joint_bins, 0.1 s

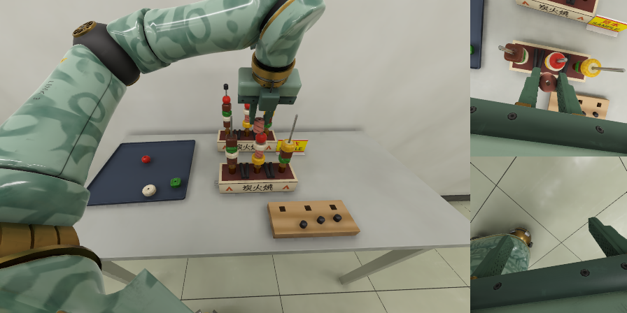R joints 19 63 -42 94 77 -72 44, 368 -434 597, 0 0 -100, 0 -100 0, 110. L joints 125 33 -87 107 -139 133 51, 517 164 1086, 33 21 -92, 50 -87 -2, 25. Torso joints 236. Base. Head 30 42. Camera 184 41 1276, 64 37 -67, 50 -87 0

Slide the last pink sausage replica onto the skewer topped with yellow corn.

128 128 128 128 128 128 128 255 130 112 126 106 128 127 124 46 128 128 128 128 128 128
